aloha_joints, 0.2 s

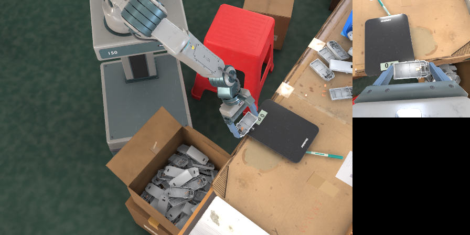R joints -9 53 36 113 -121 24 -78, 513 358 805, 39 33 -86, 65 -76 0, 95. Torso joints 521. Camera 1111 80 2102, -46 3 -89, 15 99 -5
[-0.156, 0.930, 0.637, 1.967, -2.115, 0.420, -1.369, 0.86, 0.521]

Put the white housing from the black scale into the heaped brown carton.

[-0.027, 0.993, 0.690, 2.079, -2.327, 0.516, -1.238, 0.83, 0.521]
